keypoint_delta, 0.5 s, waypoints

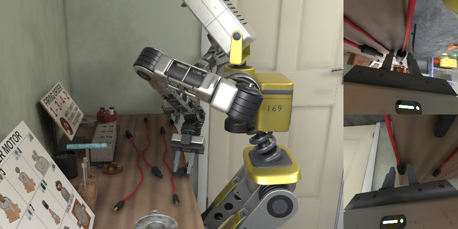R 4 536 1640, -13 88 46, -96 0 -27, 30. L 36 535 1114, -21 72 -66, 95 0 -30, 35. Base. Camera 1351, 0 29 96, 100 0 0

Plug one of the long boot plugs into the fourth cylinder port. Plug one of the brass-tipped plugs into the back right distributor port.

R500500500471500492529500508 L500502500467500510533500490 B500500500
